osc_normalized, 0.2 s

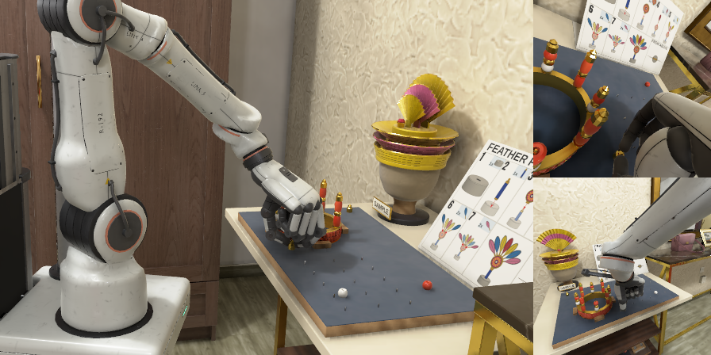R 389 230 40, -1 1 -100, 95 -32 -1, 0, tips 24 51 155, 26 80 157, 9 62 93, -14 58 83, -30 58 75. Camera 378 -963 527, -4 96 -27, 100 6 6

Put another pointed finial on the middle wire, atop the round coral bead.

[-0.002, 0.002, 0.193, 0.000, 0.000, 0.000, 1.00, -0.002, 0.007, 0.000, -0.001, -0.007, -0.002, 0.000, 0.004, -0.008, -0.003, 0.006, -0.006, -0.001, 0.003, -0.007]
